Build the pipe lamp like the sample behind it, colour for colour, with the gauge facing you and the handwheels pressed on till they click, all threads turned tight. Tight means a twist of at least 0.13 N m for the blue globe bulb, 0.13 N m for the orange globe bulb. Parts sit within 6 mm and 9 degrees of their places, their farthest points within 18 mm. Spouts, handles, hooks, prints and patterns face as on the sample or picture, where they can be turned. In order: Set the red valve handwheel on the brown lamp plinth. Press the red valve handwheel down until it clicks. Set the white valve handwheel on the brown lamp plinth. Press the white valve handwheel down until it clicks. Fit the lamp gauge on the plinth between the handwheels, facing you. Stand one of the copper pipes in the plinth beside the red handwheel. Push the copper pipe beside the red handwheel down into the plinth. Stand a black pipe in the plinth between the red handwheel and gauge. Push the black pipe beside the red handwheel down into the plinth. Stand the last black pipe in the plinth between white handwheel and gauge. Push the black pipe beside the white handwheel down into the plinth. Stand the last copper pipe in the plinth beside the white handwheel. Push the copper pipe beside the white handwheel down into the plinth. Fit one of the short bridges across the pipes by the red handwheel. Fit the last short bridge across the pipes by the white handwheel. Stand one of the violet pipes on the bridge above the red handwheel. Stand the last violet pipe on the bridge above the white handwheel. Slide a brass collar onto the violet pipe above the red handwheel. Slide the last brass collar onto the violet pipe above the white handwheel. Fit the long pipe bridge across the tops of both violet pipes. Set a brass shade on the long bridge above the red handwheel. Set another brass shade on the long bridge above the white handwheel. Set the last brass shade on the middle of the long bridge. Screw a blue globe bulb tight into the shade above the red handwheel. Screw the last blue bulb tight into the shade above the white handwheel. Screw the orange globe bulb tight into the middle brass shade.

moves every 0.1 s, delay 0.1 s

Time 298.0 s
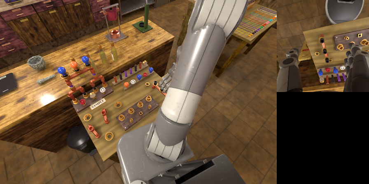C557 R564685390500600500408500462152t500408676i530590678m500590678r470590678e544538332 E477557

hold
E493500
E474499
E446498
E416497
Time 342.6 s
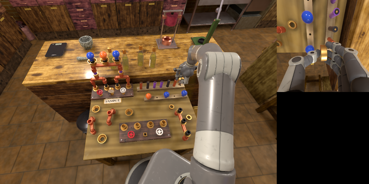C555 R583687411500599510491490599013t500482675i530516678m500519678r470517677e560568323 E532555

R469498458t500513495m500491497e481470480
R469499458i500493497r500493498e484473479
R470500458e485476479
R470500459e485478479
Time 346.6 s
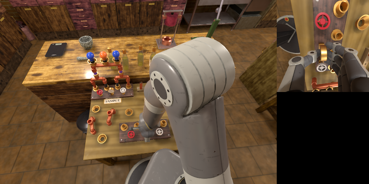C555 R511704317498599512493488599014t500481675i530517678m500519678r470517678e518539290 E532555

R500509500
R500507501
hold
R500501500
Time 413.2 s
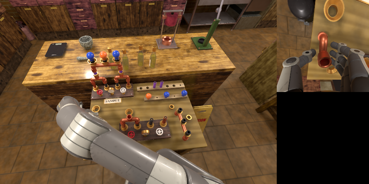C555 R416714336511599503596488524044t500465676i530532678m500533678r470532678e465586279 E532555

hold
Rt500505500i500496500m500495500r500496500
R500499500499500500500t500513500i500488500m500488500r500488500
R501500500t500513500m500488500r500488500
R501501500t500512500i500488500m500488500r500488500
Rt500508498i500496499m500496499r500496499
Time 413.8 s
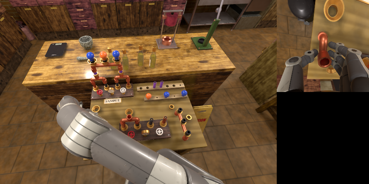C555 R416714336511599502596488524026t500474676i530524678m500524678r470523678e465586280 E532555

Rt500517493i500493497m500492497r500493497
Rt500528486i500487494m500486494r500487494
Rt500528486i500486495m500485494r500486495
Rt500529486i500484495m500483494r500484495
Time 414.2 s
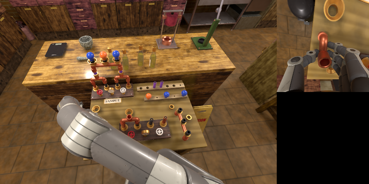C555 R416715336511599502596488524019t500478676i530521678m500521678r470521678e465586280 E532555

R500498500r500484494
R500494500i500484494
R500487500500499500500
R500476499500496500500
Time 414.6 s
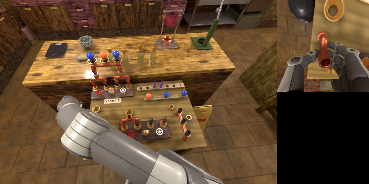C555 R416713336511599502596488524019t500479675i530521678m500521678r470521678e466584279 E532555

R501464499500494500500
R501455500500492500500
R502449500500490500500
R505447500500488499500
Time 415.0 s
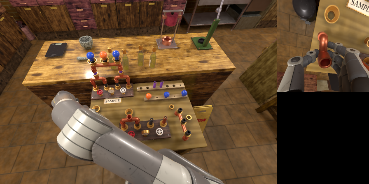C555 R416696336511599504593489534019t500479675i530521678m500521678r470521678e470571276 E532555

R509448500500488499500
R515450500500488500500
R523453500500486500500
R532459501500485499500
